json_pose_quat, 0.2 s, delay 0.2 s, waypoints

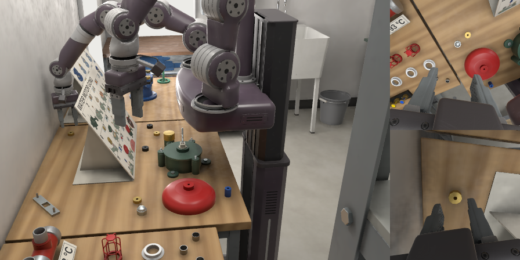R 562 -260 916, 0 -1 -100, -96 -29 0, 40. L 291 278 1160, 1 -1 -100, -62 -78 0, 54. Base. Camera 228 1181 1545, -10 -90 -43, -99 11 -1
{"right": {"position": [0.562, -0.260, 0.916], "rotation": [0.002, 0.803, -0.595, 0.003], "gripper": 0.040}, "left": {"position": [0.291, 0.278, 1.160], "rotation": [0.003, 0.945, -0.328, 0.004], "gripper": 0.054}, "base": [0.000, 0.000, 0.000]}

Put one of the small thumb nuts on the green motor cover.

{"right": {"position": [0.562, -0.262, 0.894], "rotation": [0.000, 0.804, -0.595, 0.004]}, "left": {"position": [0.291, 0.277, 1.160], "rotation": [0.006, 0.945, -0.328, 0.004]}}
